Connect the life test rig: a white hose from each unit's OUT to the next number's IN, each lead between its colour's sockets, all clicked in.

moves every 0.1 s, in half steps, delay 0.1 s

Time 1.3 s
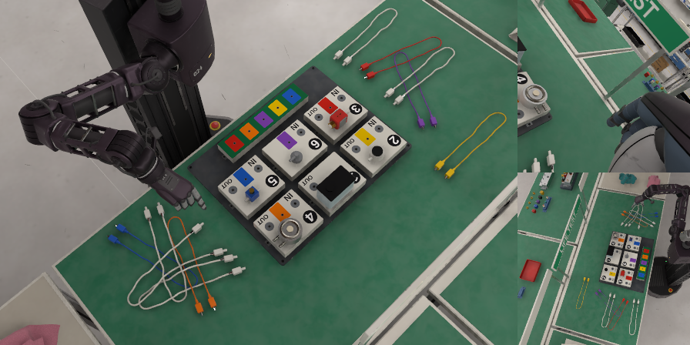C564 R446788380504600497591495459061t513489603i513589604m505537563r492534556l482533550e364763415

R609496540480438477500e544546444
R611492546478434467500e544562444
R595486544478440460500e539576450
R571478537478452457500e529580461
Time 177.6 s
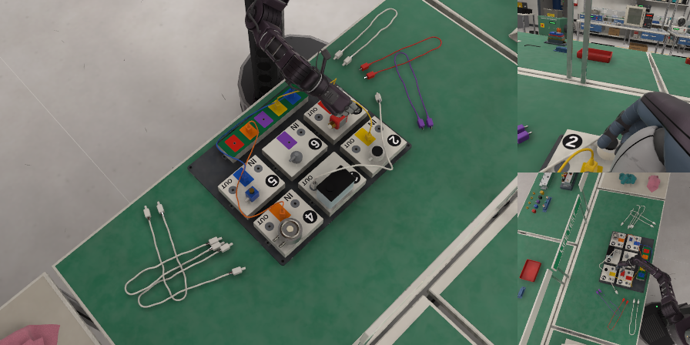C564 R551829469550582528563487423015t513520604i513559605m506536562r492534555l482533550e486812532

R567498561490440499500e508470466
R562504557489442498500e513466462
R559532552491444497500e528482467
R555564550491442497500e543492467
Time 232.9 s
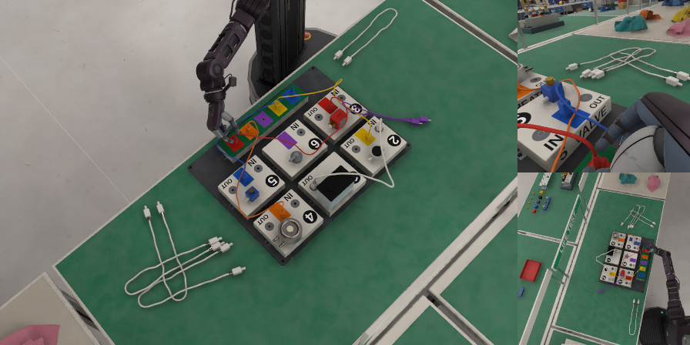C564 R462851455560572464446502416005t513527604i513552606m506537562r492534555l482533550e479818551

Rt500504500i500496500
R503498501t501511497i502488496m500500499l500500499
Rt500502500i500498500m499500500l501500500
R501498502t501512496i502487495m500500499r500500499l500500499
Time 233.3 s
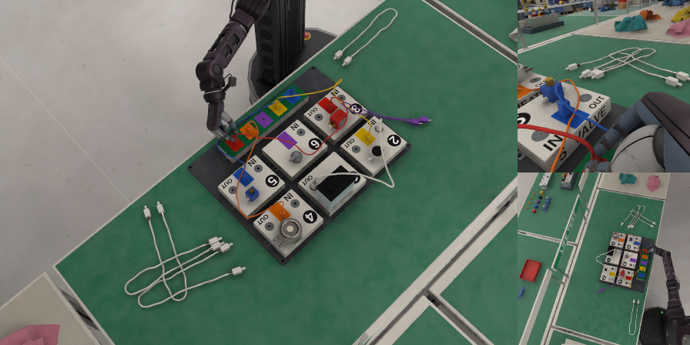C564 R462851455560572464446502416000t513531604i514547605m506537562r492534555l482533550e479818551

R498498504t502520491i504479490m500500497r500500497l500500498
R497502507l501500498
R499506506t502516493i503482492l501500498
R501510504t502513495i503484493m500500497r500500498l501501498
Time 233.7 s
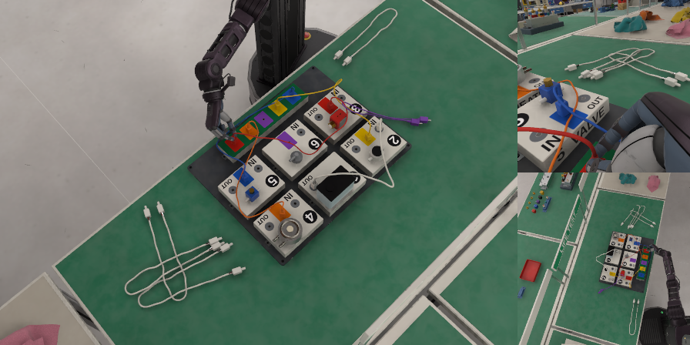C564 R461851455560571463446502416000t513532603i514547605m505537559r492534553l482533548e478818551

R502514503t501511496i502485494r500500498l500500498
R504516502t500510497i500487495m500500497r500500498l500500498
R504516502t499509497i500488495m500500497r500500498l500500498
Rt499508497i501489496r500500498
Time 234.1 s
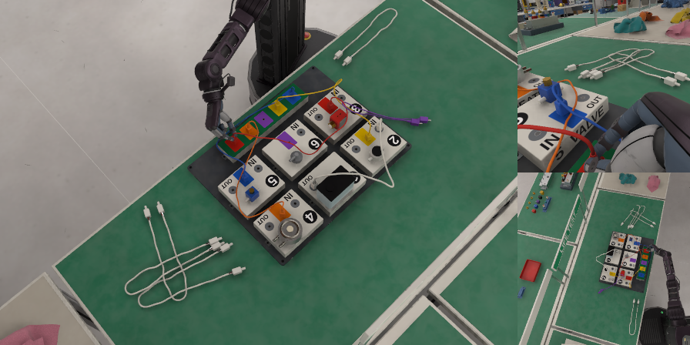C564 R461851455560571463446501416000t514532604i514547605m505537556r492534550l482533545e479817550

Rt499507498i501491497m500500498r500500498l500500498
Rt499506498i501492497m500501498r500501498l500501498
Rt499507498l500501499
R502518503t499507498
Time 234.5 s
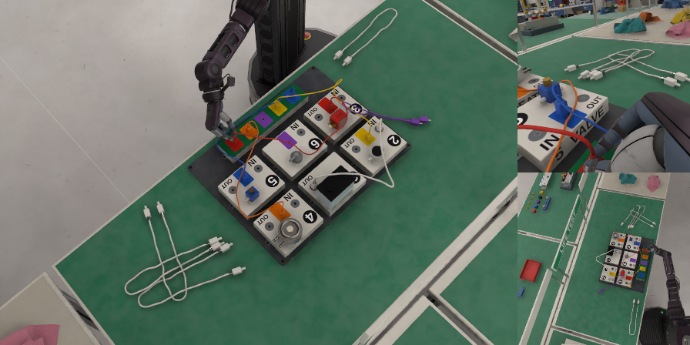C564 R461851455560571463446501416000t514531604i514546605m506538553r492535548l482534543e479817550

R502520503r499501500
R502522503t499509497i501491497r499501499
R503524505t499510497i501490496l500501499
R505526504i502489496r500501499
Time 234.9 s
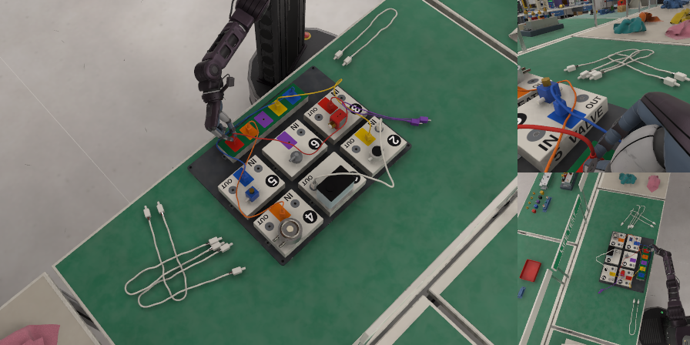C564 R461852455560571462446501416000t515531604i514546605m506538553r491535547l482535543e479817550

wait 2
Rt498509497i501491497
Rt498508497i500492497
R507518503t498507498i500493498
R507516503t498504498i500495498
R507508503t499502500i500498500
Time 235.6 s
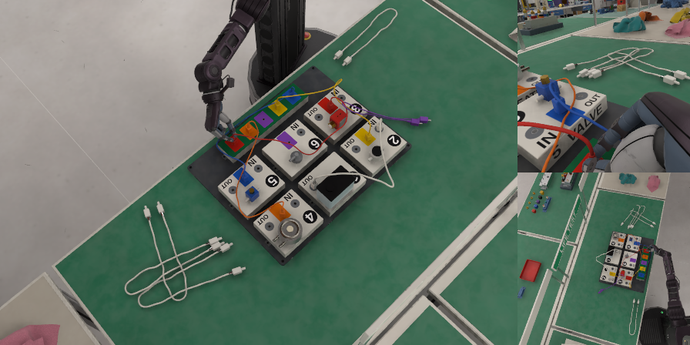C564 R461853455560571462446501416000t515530604i514546605m506538553r491536547l482535543e479817550

R508502502t500499500i500501500
R508500502t500497500i500503500
Rt500495500i500505500
Rt499489500i499512500m500498503r500499504l500499503
